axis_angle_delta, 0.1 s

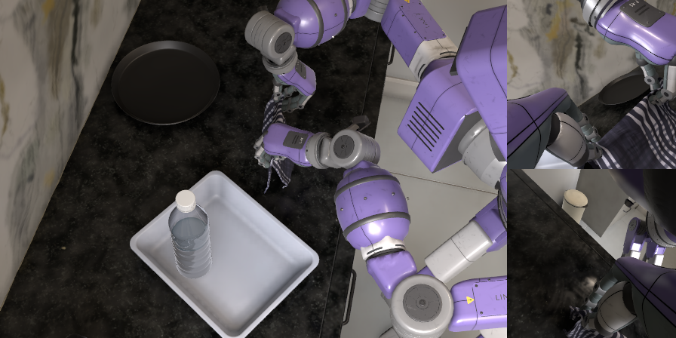R 253 -486 116, 25 -22 -94, -82 47 -32, 0, tips 14 37 125, 23 50 125, 4 50 125, -13 47 122. L 347 -379 115, 10 -32 -94, -56 76 -32, 0, tips 15 -37 125, 21 -51 126, 4 -51 125, -13 -47 121. Camera 793 238 1259, -29 -45 -85, -85 53 2

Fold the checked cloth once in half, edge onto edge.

right position: 2.4 -1.8 1.8; rotation: -0.66 -0.75 0.00 5.4; thumb: 0.2 1.7 -0.6; index: -0.2 -0.9 -0.4; middle: 0.1 -0.4 -0.2; ring: 0.0 0.0 0.0
left position: 2.5 -1.8 1.8; rotation: -0.79 -0.60 -0.09 5.6; thumb: 0.2 -1.6 -0.6; index: -0.1 0.9 -0.3; middle: 0.0 0.4 -0.2; ring: 0.0 0.0 0.0
